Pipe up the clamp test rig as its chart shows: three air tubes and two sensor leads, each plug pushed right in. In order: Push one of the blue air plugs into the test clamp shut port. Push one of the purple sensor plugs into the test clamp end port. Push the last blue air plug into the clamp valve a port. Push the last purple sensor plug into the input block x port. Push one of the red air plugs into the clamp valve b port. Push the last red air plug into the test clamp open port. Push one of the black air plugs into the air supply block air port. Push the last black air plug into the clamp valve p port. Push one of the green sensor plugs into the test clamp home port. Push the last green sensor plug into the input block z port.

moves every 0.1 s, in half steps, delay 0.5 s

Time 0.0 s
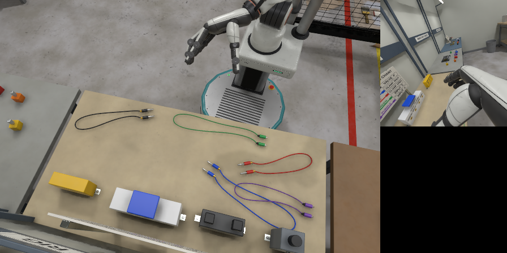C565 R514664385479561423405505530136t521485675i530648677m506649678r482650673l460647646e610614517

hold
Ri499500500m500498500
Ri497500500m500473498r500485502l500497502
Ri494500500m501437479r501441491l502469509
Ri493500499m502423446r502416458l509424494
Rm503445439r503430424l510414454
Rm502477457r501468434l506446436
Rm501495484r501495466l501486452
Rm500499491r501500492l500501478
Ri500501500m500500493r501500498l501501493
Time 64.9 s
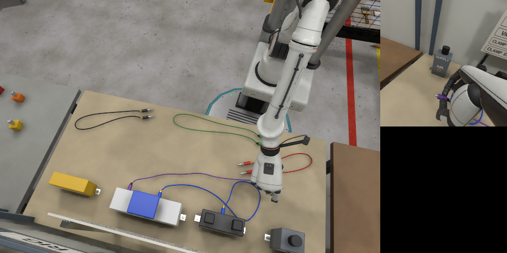C565 R579747300532594491473500404000t525553654i528581655m509564589r486561579l469559572e583608401

Rr500499501l501499501
hold
B499496500
B497486500
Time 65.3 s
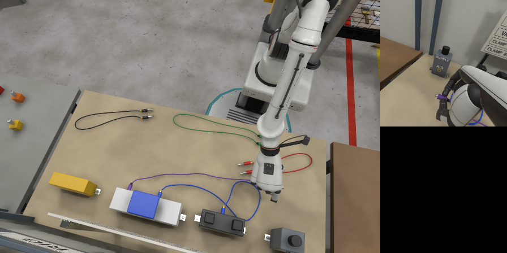C565 R579747300532594492473500404000t525553654i526581656m509565587r485562578l468560571e583608402

B494473500
Rt502511495i502489495m500499501 B491462500
B489452500
B488446501
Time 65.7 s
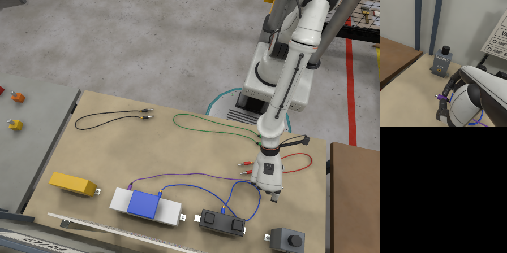C565 R579747300532594492473500404000t525552654i526581656m509565588r485561579l468559572e583608402

B487441501
B486439500
B486440500
B487443501
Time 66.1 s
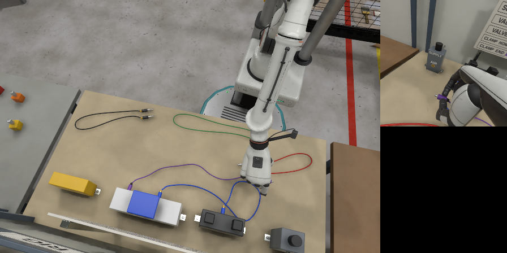C565 R568747307532594492473501404000t525552654i526581656m509564589r485561579l468559572e574608408

B489450501
B491459500
B493468500
B495481500
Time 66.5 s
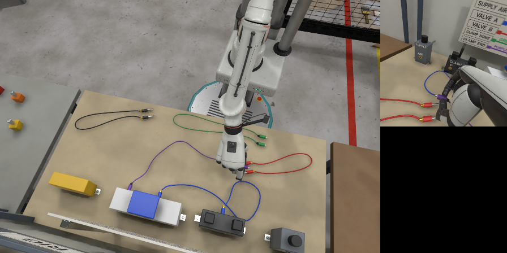C565 R546747322532594492473500404000t525552654i526581656m509564589r485561579l468559572e552608422

hold
hold
hold
hold
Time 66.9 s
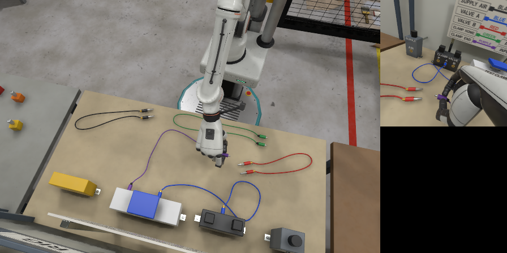C565 R528747334532594492474500404000t525552654i526581656m509564589r485561579l468559572e533608434

R498496504
R494482503497504501500
R485468503496510503500
R467466503498520504500
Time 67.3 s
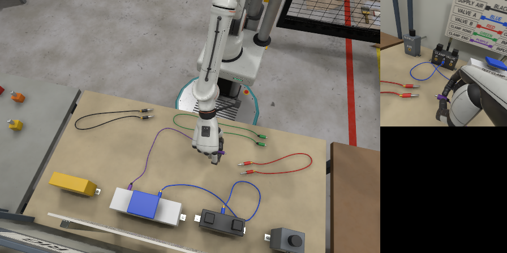C565 R526747335532594492474500404000t525552654i526581656m509564589r485561579l468559572e529608437

R449470503500528504500t502512494i502489494
R430476500501532503500t502515493i502486493
R415480498501534503500t503517491i503484491
R406484498503534504500t503519490i504482490
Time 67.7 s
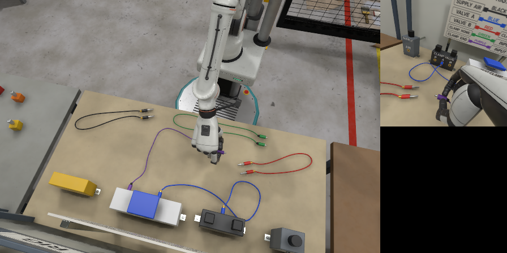C565 R525744335531594490471499404000t525552654i526581656m509564589r485561579l468559572e529608439

R403486499503536504500t503521488i504480488
R400490497501534503500t503524487i503478486
R397492498501534503500t504524486
R397492498501534503500t504525486i502477486
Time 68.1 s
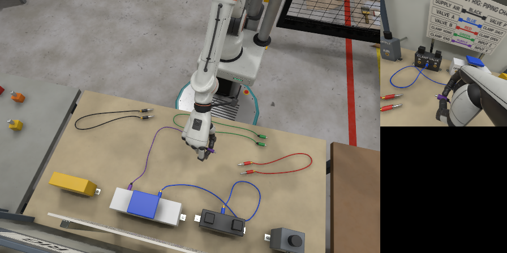C565 R512739335526595483452498412000t525553654i526581656m509564589r485561579l468559572e531606445

R400490497501532503500
R395492497501532503500
R395494497501530503500
R396494495501530503500
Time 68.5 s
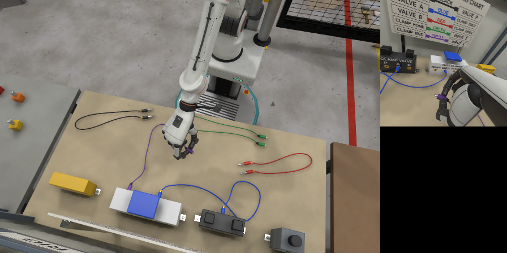C565 R491737334521595478431499428000t525553654i527580656m509564589r485561579l468559572e528606444

R398496496501530503500
R398498496500530504500
R395500497498530504500
R398500496498530504500
